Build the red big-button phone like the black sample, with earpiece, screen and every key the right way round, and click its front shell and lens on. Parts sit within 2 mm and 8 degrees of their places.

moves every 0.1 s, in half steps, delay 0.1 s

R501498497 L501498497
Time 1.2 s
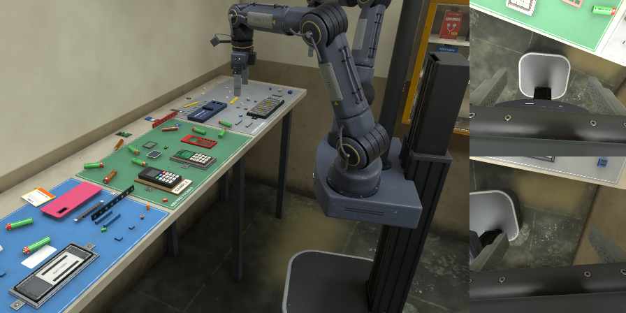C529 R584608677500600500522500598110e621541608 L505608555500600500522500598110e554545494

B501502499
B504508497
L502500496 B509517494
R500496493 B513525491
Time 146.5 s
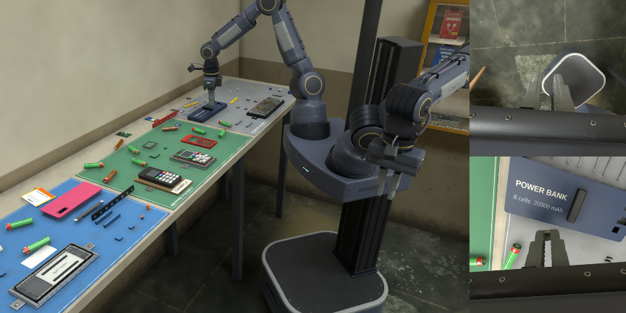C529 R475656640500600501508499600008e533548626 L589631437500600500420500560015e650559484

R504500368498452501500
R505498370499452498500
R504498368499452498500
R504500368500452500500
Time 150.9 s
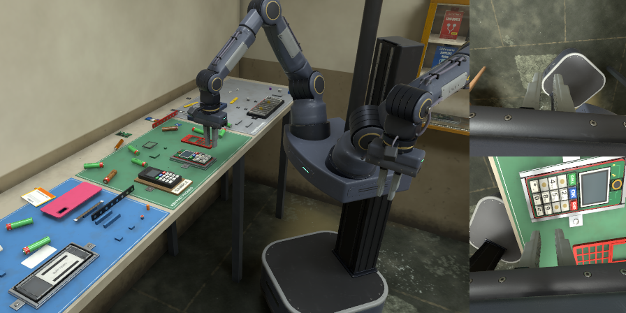C529 R480657554500600500418500558019e525552594 L589631437500600500420500560015e650559484

R531492627502566499500
R532498628502570499500
R533500630500570500500
R532500628500568500500
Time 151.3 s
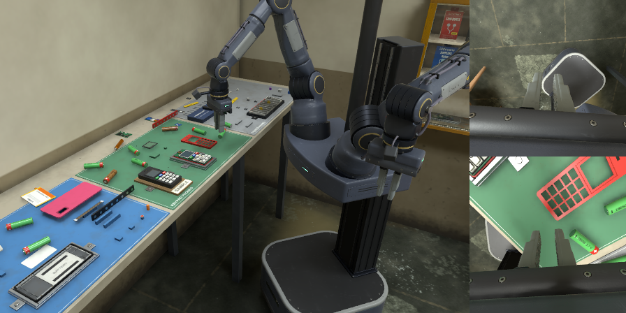C529 R486656581500600500454500589019e535545608 L589631437500600500420500560015e650559484

R532498631502570499500
R532498628502570499500
R532500628502570499500
R532500628500568500500
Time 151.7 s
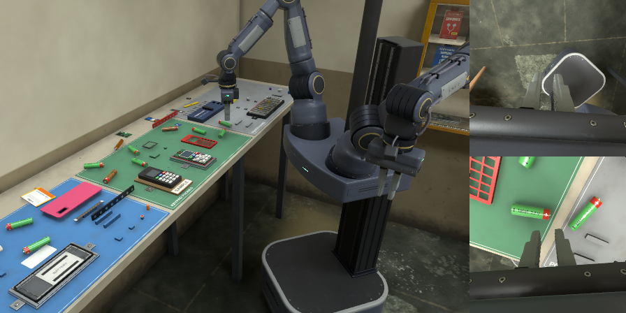C529 R493656608500600500505500600019e545542622 L589631437500600500420500560015e650559484

R531500627500568500500
R532500631502570499500
R532500628502570499500
R531498627502570499500
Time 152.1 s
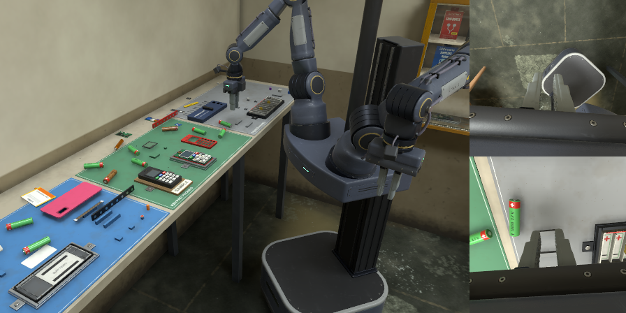C529 R500656635500600499553501585019e555542631 L589631437500600500420500560015e650559484

R531498629502570499500
R530500628502568499500
R530500628503568501500
R530500628503568501500
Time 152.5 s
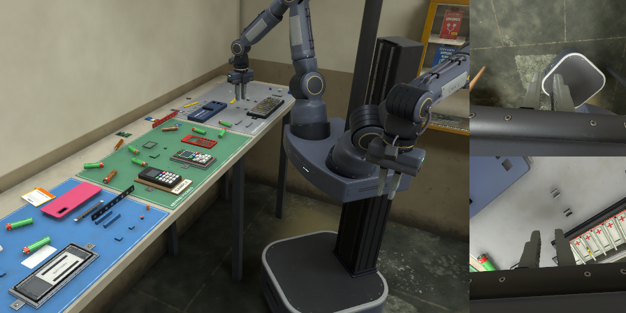C529 R507656662500600499588500547019e555542633 L589631437500600500420500560015e650559484

R531502627502568499500
R531508627500568500500
R527520613500568500500
R524538598502570499500
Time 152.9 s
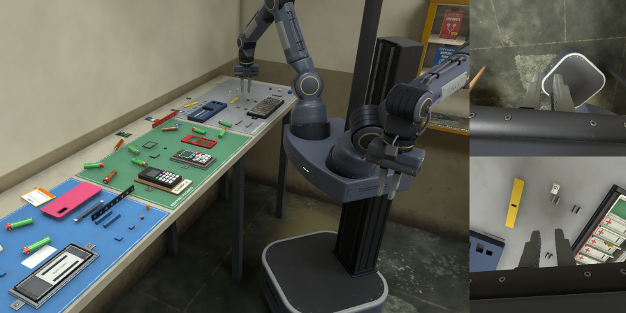C529 R514657689500600499600500499019e541547634 L589631437500600500420499560015e650559484

R516546566502560499500
R509540530501542502500
R502524506501524502500
R500510500
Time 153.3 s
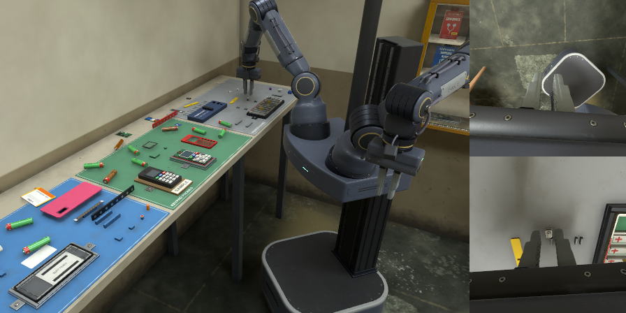C529 R517666701500600499592500460019e527557641 L589631437500600500420500560015e650559484

R502502499502502499500
hold
hold
R501506497500502500500
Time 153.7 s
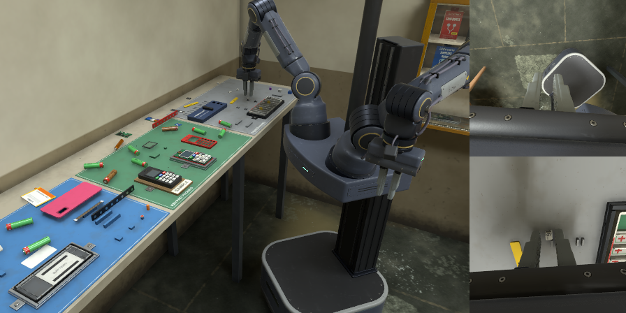C529 R517666700501600500591500458019e526558641 L589631437500600500420500560015e650559484

R502514496
R502516496
R502512499
R500506500
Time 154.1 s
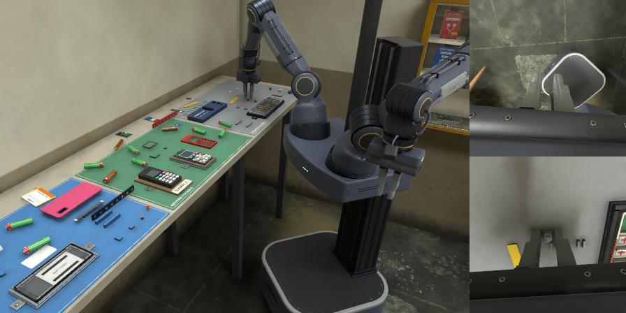C529 R517669700501600500590499457019e525559642 L589631437500600500420500560015e650559484

R500502500
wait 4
R501500497
hold
hold
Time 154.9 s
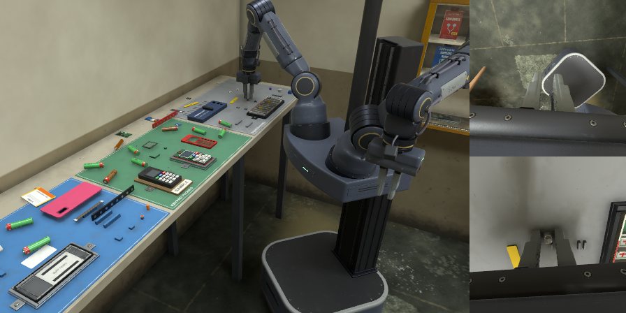C529 R517670700501600500590499457019e524559642 L589631437500600500420500560015e650559484

R502498499
hold
hold
R500500500500502500490
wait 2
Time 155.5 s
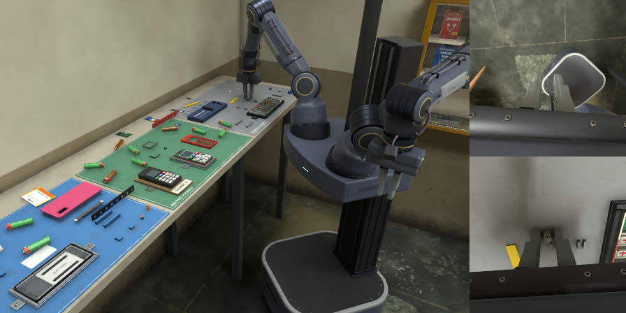C529 R517670699501600500590499457019e524559642 L589631437500600500420500560015e650559484

hold
hold
hold
R502490499501500502497
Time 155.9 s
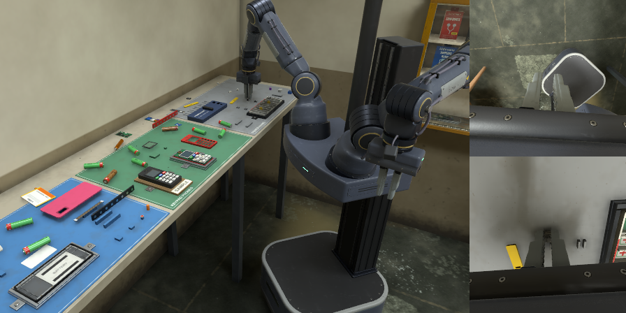C529 R517670699501600500590499457009e524559642 L589631437500600500420500560015e650559484

R501472497e508486487
R495452479500490500500
R484436448500474500500
R476442415500456500500
